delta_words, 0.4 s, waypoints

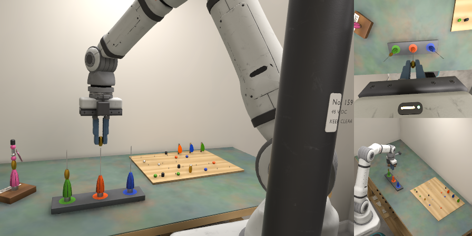R -210 183 698, 0 100 0, 90 0 43, 12. Base. Camera 376, 1 15 99, 100 -6 0

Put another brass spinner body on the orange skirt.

R down 37 tipaway 0 close 12 B500500500
